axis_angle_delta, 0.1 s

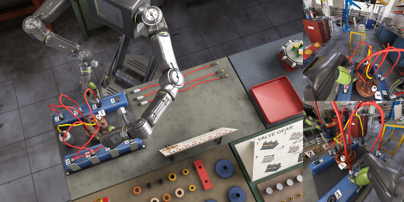R 464 150 123, 9 66 -75, 99 -13 0, 4, tips 14 34 124, 15 60 126, 6 45 63, -10 43 55, -22 42 51. L 605 308 248, -16 -67 -73, -97 25 -2, 2, tips 16 -35 124, 16 -60 126, 6 -45 62, -10 -43 55, -22 -42 50. Base. Camera 816 689 1458, -34 -21 -92, -53 85 0

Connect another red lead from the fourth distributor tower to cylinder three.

right gripper: 0.0; thumb: 0.2 1.2 -0.4; index: 0.2 -1.4 -0.5; middle: 0.0 0.0 0.0; ring: 0.0 0.0 0.0; little: 0.0 0.0 0.0
left position: 0.2 -0.1 -0.6; rotation: -0.73 0.13 -0.67 0.8; gripper: 0.1; thumb: 0.2 -1.0 -0.3; index: 0.2 1.1 -0.4; middle: 0.0 0.0 0.0; ring: 0.0 0.0 0.1; little: 0.0 0.0 0.0
base: 0.0 0.0 0.0
